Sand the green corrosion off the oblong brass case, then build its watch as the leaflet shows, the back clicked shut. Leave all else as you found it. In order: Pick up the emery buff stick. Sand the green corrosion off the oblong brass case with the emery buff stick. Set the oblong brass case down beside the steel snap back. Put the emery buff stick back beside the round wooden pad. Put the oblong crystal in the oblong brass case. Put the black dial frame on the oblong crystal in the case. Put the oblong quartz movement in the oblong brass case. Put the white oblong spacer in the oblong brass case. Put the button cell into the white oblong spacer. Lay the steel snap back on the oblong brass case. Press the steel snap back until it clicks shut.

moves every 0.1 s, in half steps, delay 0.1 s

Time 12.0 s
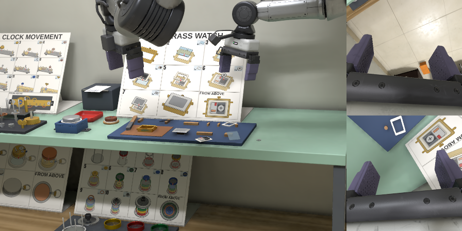C515 R543581671483598501435488575094e628523644 L468563607506599515555509417094e490521523

hold
B504500500
B513500500
B527500500
B540500500
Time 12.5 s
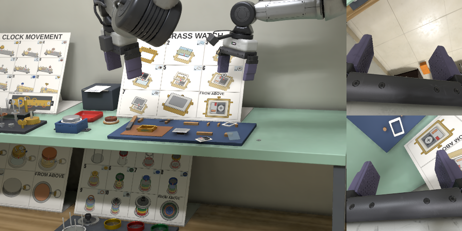C515 R537581673483598501435488575094e623523646 L462563610506599515555509417094e485521524

B551500500
B559500500
B564500500
B566500499
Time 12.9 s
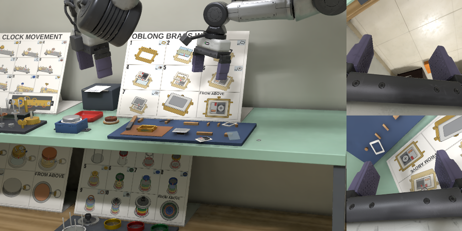C515 R513581682482598501435488575094e601523654 L438563618506599515555509417094e463521532

B564500499
B560500500
B553500500
B542500500
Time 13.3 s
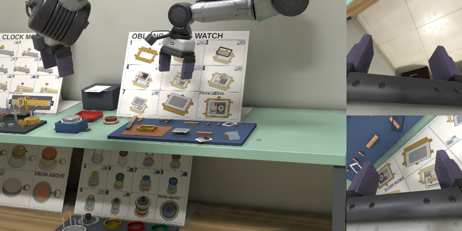C515 R492581689482598501436488575094e577523662 L417563626506599515555509417094e439521541

B530500500
B517500500
hold
hold
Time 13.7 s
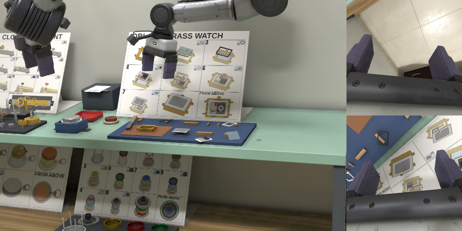C515 R484581692482598501436488575094e568523665 L409563629506599515555509417094e431521544

hold
hold
hold
hold
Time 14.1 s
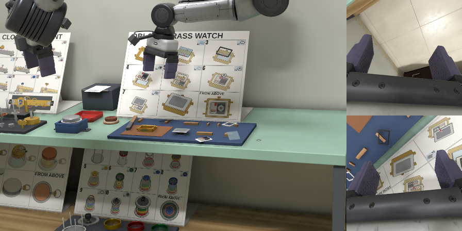C515 R485581692483598501436488575094e569523665 L410563629506599515555509417094e431521544

hold
R502500484497500508500 L505500494504494495500
R506500467492500517500 L511498486510486490500
R514500447486500524500 L521500476515480484500
R515498438484500530500 L525500474520476480500
